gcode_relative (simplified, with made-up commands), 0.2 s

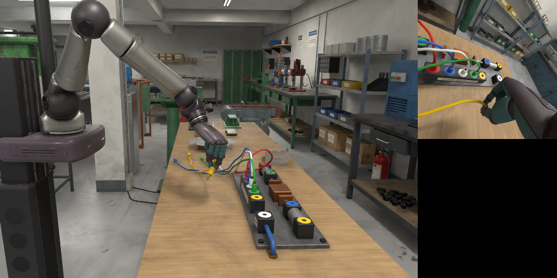R 575 -77 140, -6 -4 -100, 86 -51 -3, 0, tips 15 37 124, 16 56 126, 6 45 63, -10 42 56, -22 42 51. Base. Camera 604 -1061 450, -4 97 -22, 100 5 1

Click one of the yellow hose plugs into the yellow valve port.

G91 G1 X16.1 Y-6.7 Z9.1 A5.7 B-3.4 C-5.6 S0.6
